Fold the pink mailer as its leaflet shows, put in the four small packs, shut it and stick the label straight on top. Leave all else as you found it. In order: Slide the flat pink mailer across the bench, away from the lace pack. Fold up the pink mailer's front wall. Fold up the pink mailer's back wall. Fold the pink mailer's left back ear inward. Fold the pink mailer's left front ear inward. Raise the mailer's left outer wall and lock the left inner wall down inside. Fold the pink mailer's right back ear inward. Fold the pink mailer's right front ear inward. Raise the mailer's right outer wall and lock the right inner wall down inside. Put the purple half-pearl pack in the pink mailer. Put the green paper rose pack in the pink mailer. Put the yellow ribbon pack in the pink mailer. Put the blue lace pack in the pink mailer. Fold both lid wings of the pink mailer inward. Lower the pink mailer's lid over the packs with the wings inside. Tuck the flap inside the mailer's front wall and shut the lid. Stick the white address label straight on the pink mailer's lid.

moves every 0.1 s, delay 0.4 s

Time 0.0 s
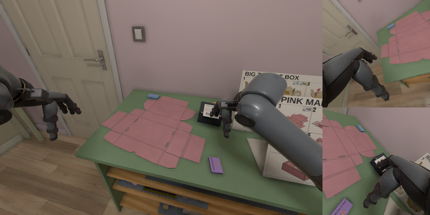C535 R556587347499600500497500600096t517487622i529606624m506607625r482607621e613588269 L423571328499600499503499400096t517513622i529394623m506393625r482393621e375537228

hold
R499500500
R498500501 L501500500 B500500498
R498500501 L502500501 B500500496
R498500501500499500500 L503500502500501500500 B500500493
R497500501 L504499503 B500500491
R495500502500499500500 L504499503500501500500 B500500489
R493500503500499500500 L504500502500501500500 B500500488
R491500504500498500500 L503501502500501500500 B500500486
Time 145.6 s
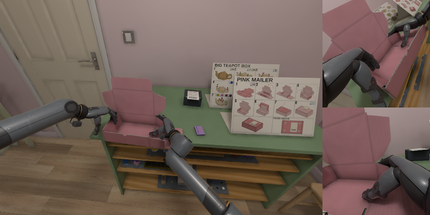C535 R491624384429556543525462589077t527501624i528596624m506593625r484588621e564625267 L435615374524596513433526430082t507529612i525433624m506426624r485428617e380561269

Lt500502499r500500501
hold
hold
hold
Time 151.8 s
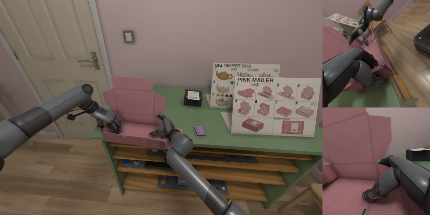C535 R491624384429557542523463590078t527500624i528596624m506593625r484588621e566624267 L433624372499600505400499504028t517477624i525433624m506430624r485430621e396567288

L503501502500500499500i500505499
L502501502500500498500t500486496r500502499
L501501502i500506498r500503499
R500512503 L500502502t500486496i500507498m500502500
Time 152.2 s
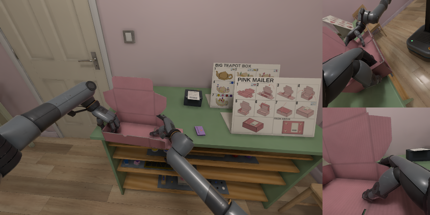C535 R492624384429557542523463590078t526500624i528596624m506593625r484588621e566624267 L432625372497600498401497513015t517469622i525439623m506435623r486437621e402567293

Lt499486496
hold
Lt499486496i500507498m500501500
hold
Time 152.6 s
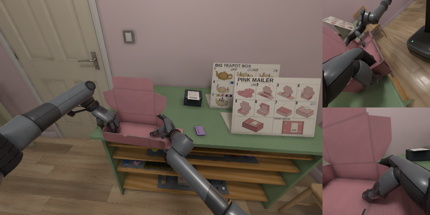C535 R492624384429557542523463590078t527501624i528596624m506593625r484588621e566624267 L432625372499600498401499513013t517468622i525440623m506436623r486438621e403567294

hold
hold
hold
L501502503500500498500t500479492i499511496m500503499r500503499
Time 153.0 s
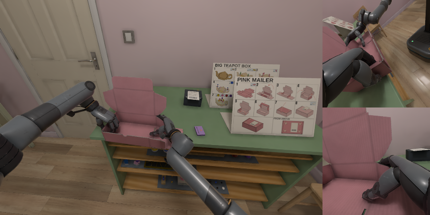C535 R492624384429557542523463590078t526501624i528596624m506593625r484588621e566624267 L431625372498600498401499513011t516467622i525441623m506438623r486439620e403567294

L501502504500500496500t501474489i499513495m500504499r500504499
L501502504499501496500t501474489i499514495m500505499
L501501503499501496500i499513495m500504499r500504499
Li499514495m500504499r500504499
hold
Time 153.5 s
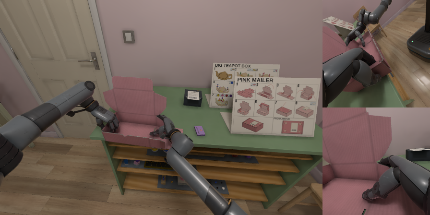C535 R492624384429557542523463590078t526501624i528596624m506593625r484588621e566624268 L431625372499600499401499513010t516466622i525441623m506438623r486439620e403567294

Lr500505498
hold
Lt501478491i499512495
R500512503501498497500 L502503499500498501500t501481493i499511496m500502499r500503499
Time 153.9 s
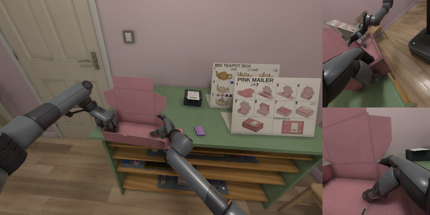C535 R492624384429557542524463590077t527501624i528596624m506593625r484588621e566624267 L430625373504600498401504514004t515463622i524443623m506441622r486440620e404568295

R499512503501497497500 L503505495501497503500t500484494i499509496e485497490
L503507496501498504500t500485495i500508497m500501499
L502510499500499505500t500486495i500507498
L502512500500500505500i500506498
L502514500500500506500t500487496r500502499
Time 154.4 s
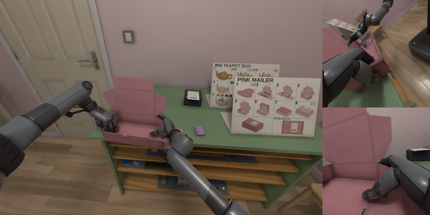C535 R491624384429557541522462590077t527501624i528597624m506593625r484588621e567624268 L431625372502600498401503512004t515463622i524444624m506441623r486441620e403568294

L502516501499500506500
L502516501499500506500t502488496i500505498
L501515501500500506500t503487496m500500501r500501500
L501513501500500505500
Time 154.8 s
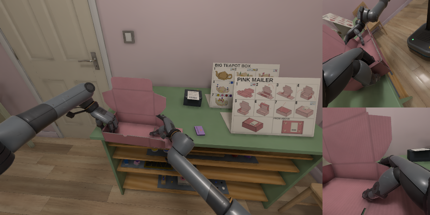C535 R491624384428557541521462590077t527502624i528597624m506593625r484588621e567623269 L430626372495600500401495510005t513464622i524444624m506441622r486441620e400566292

L501512501
Lt504487496i500504499m500501499
Lm500499500
hold
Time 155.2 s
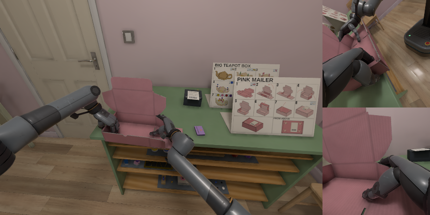C535 R491624384428557541521462590076t527502624i528597624m506593625r484588621e567623269 L431629372485599500402485510005t512464622i524444623m506441622r486441620e400566292

hold
hold
R503504508t490503500i499493501m500498500 Lt505479492i500508497m500503499r500502499
R507497513499500497500t491515501i499486502m500495500 Lt506475489i499510496m500504498
